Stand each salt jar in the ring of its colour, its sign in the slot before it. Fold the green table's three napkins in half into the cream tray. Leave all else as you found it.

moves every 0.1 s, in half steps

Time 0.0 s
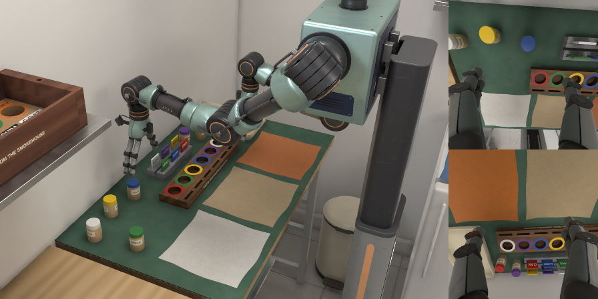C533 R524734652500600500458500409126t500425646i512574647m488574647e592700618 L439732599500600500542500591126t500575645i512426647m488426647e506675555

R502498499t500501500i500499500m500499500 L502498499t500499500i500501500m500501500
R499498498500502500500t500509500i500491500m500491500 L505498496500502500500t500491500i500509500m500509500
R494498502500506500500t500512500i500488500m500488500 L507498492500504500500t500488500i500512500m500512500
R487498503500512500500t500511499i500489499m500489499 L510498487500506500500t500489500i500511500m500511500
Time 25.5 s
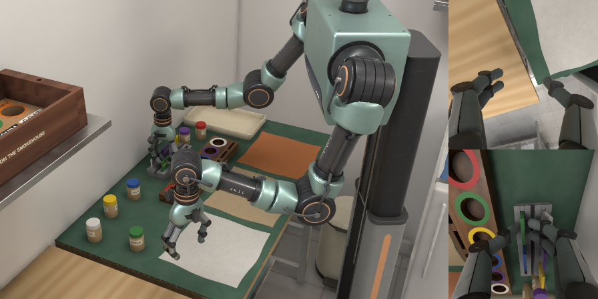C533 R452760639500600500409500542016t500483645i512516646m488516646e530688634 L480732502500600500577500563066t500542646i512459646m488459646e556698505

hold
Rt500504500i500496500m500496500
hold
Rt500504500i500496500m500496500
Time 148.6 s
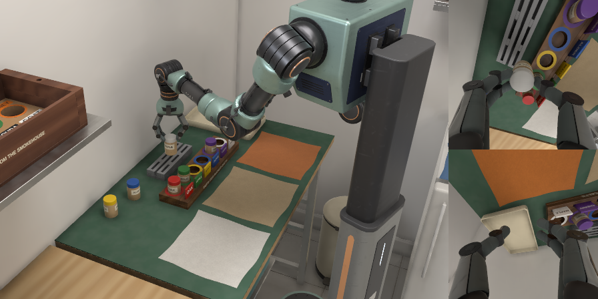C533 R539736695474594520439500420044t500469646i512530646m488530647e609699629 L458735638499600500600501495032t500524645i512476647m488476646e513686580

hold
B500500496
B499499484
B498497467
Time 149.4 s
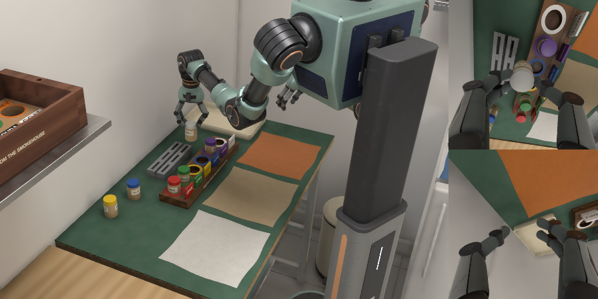C533 R567736704478594524425500434044t500469646i512530646m488530647e621699625 L477736664499600500597501475032t500524645i512476647m488476646e518686595

B497495430
B497495437
B497496449
B498497465
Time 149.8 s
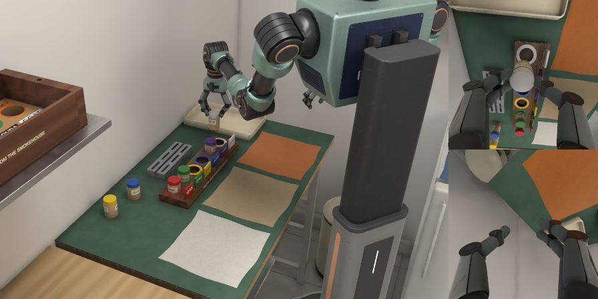C533 R590736706482594528415500447044t500469646i512530646m488530647e633700619 L495735681499600500592501460032t500524645i512476647m488476646e526686608

B499499483
hold
hold
hold
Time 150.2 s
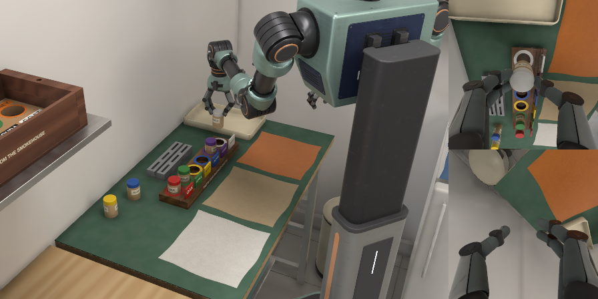C533 R594736706483594528414500449044t500469646i512530646m488530647e634699618 L498736684499600500591501458032t500524645i512476647m488476646e527686610

hold
hold
L504506499
L504518499
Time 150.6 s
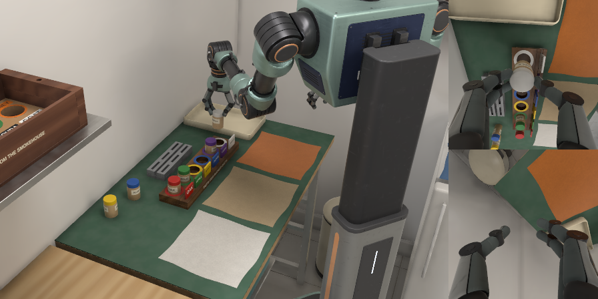C533 R594736706483594528414500449044t500469646i512530646m488530647e634699618 L498737684499600500591501458032t500524645i512476647m488476646e527686610

L504532499
L503542498
L503550498
L503548498
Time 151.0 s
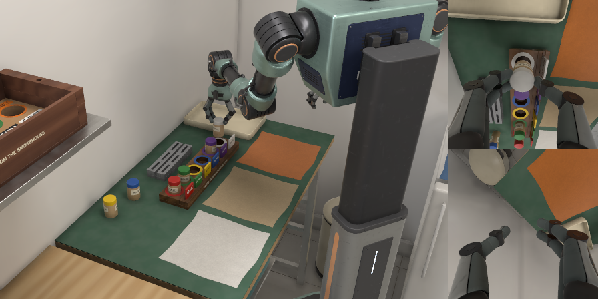C533 R594736706483594528414500449044t500469646i512530646m488530647e634699618 L499745684499600500591501458032t500524645i512476647m488476646e527687609

L503538498
L500524497
L500514497
L500506500502500499500
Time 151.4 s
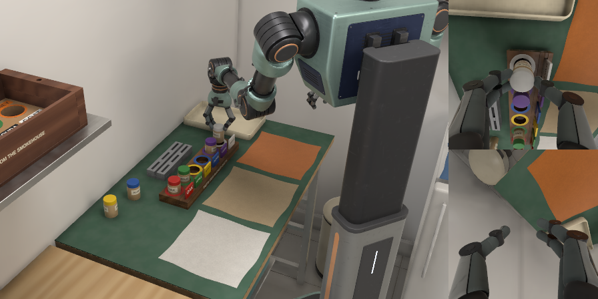C533 R594736706483594528414500449044t500469646i512530646m488530647e634699618 L499751684499600500591501458032t500524645i512476647m488476646e527687609

L502502499
L500500497
hold
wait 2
Lt500485495i500513495
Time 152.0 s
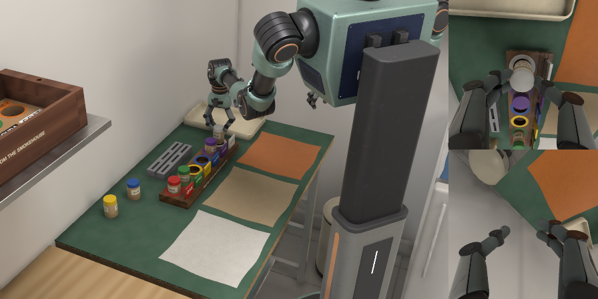C533 R594736706483594528414500449044t500469646i512530646m488530647e634699618 L499752684500600500591500458032t500524645i512476647m488476646e526687609

L500498500
L500500500
L500500500
L500502497
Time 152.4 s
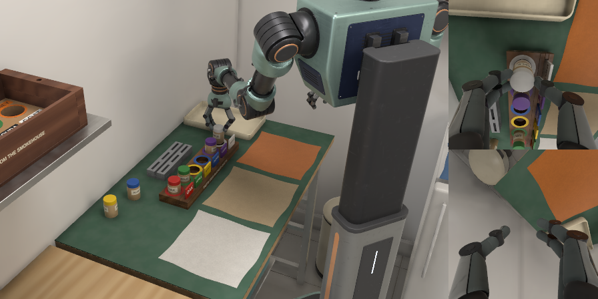C533 R594736706483594528414500449044t500469646i512530646m488530647e634699618 L499753684500600500591500458032t500525645i512476646m488476646e526687609

L500502497
L500502497
L502502499
L502504499
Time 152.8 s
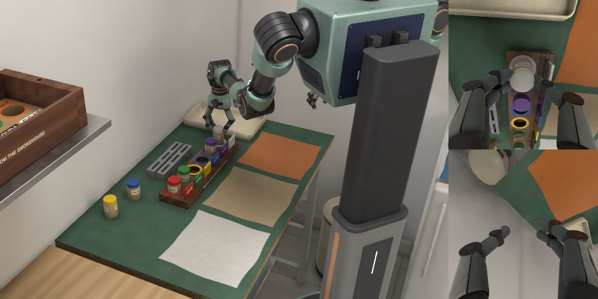C533 R594736706483594528414500449044t500469646i512530646m488530647e634699618 L499754684500600500591500458032t500525645i512476646m488476646e526687609

L502506499
L500506497
L500508497
L500508497
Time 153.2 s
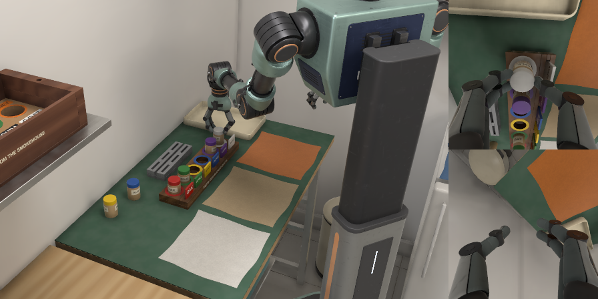C533 R594736706483594528414500449044t500469646i512530646m488530647e634699618 L499755684500600500591500458032t500525645i512476646m488476646e526686610

L502508499
L502506499
L500504497
L500502497500500500500
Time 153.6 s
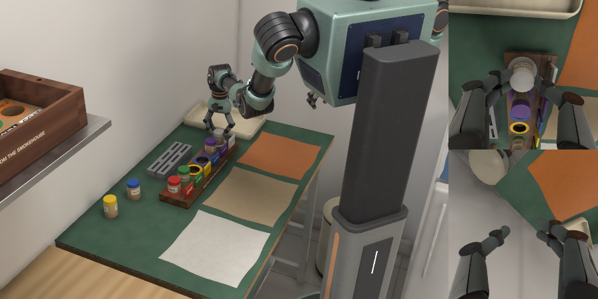C533 R594736706483594528414500449044t500469646i512530646m488530647e634699618 L499757684500600500591500458032t500525645i512476646m488476646e526686610

L500502497
L500504497
L500496497
L500496497
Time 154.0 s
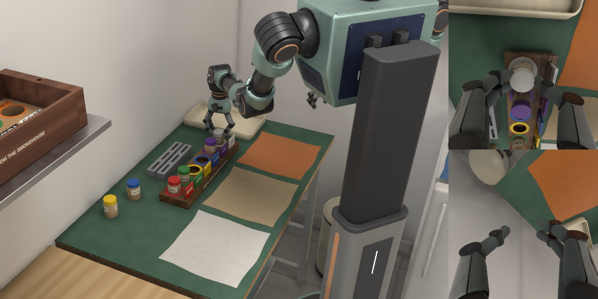C533 R594736706483594528414500449044t500469646i512530646m488530647e634699618 L499758684500600500591500458032t500525645i512476646m488476646e525686610

hold
hold
hold
hold
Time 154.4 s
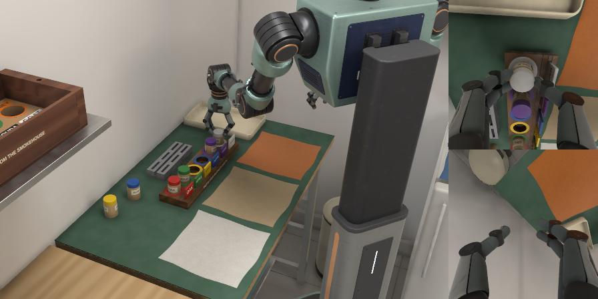C533 R594736706483594528414500449044t500469646i512530646m488530647e634699618 L499757684500600500591500458032t500525645i512476646m488476646e525686610

Lt500491498i500507499m500507499
Lt500499500i500501500m500501500
Lt500501500i500499500m500499500
Lt500502500i500498500m500498500
Lt500503500i500497500m500497500
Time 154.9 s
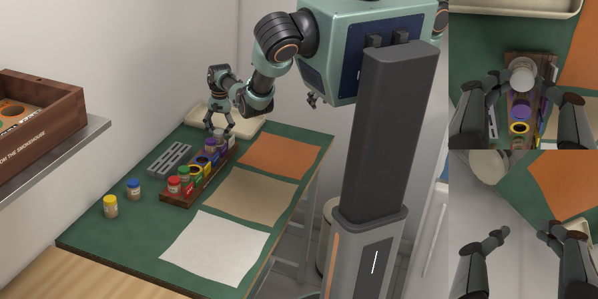C533 R594736706483594528414500449044t500469646i512530646m488530647e634699618 L499757684500600500591500458036t500527645i512474646m488474647e525686610

Lt500507500i500493500m500493500
Li500493500
Li500496500
Lt500502500
hold
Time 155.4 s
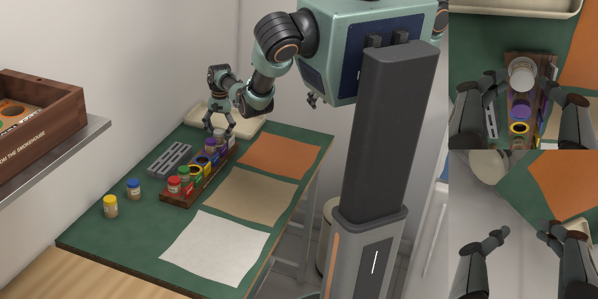C533 R594736706483594528414500449044t500469646i512530646m488530647e634699618 L499757684500600500591500458049t500534645i512467646m488467647e525686610

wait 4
L500496497
L500488497
L500476497
L502464499
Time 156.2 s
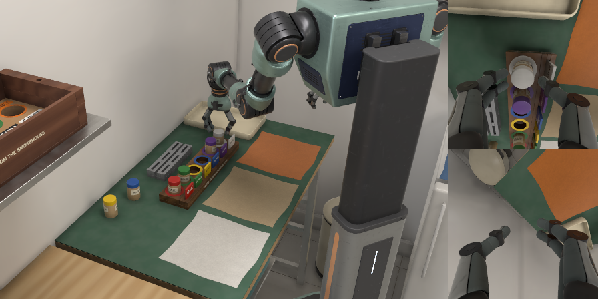C533 R594736706483594528414500449044t500469646i512530646m488530647e634699618 L499754684500600500591500458049t500534645i512467646m488467647e526686610

L502462499
L503468498
L502480496
hold
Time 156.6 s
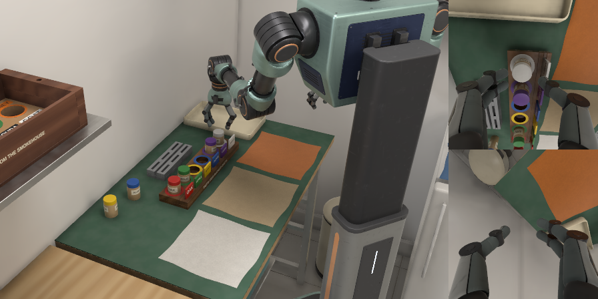C533 R594736706483594528414500449044t500469646i512530646m488530647e634699618 L499749684500600500591500458049t500534645i512467646m488467647e527687609

hold
hold
L493496490t500505500i500495500m500495500
L483494481
L469494466
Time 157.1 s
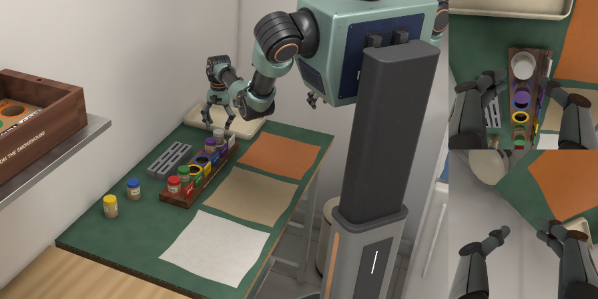C533 R594736706483594528414500449044t500469646i512530646m488530647e634699618 L498749683500600500591500458054t500536645i512465646m488465647e526687608

L459492456t500502500
L447490445
L441488437
L436490430
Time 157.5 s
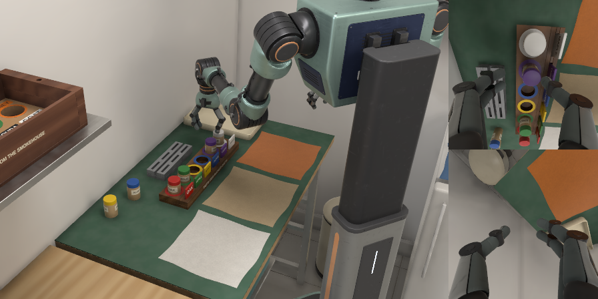C533 R594736706483594528414500449044t500469646i512530646m488530647e634699618 L487747672500600500591500458059t500539645i512463646m488462647e519691599

L438490432
L435490431
L438490432
L436492430
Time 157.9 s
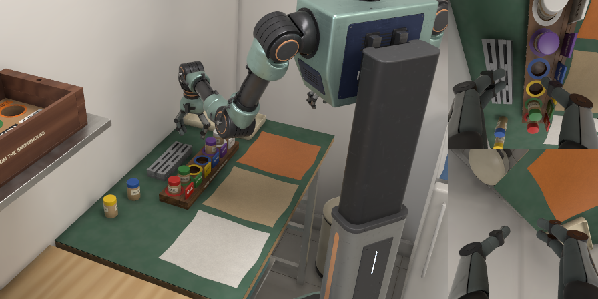C533 R594736706483594528414500449044t500469646i512530646m488530647e634699618 L474745659500600500591500458059t500539645i512463646m488462647e509693587

L439496431
L441500429
L442502428
L442504428
